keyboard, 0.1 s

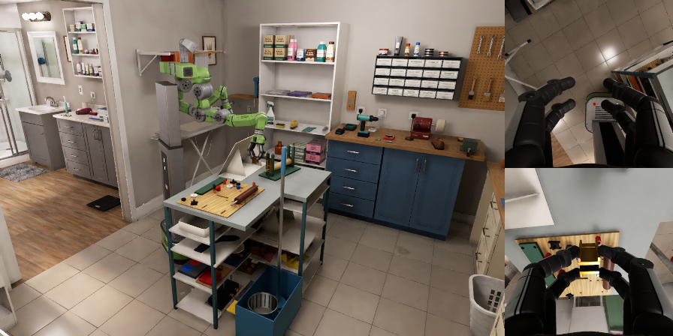R 26 705 2070, -14 97 -22, 84 0 -54, 23, tips 19 -19 146, 18 20 146, -18 20 146, -18 -19 146. L -199 630 2909, 22 97 13, 51 0 -86, 38, tips 18 27 147, 18 -27 147, -18 -28 147, -18 27 147. Base. Camera 896, 0 35 94, 100 -1 0

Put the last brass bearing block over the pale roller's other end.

R> d16 r13 w19 q5 x15 L> d1 x1
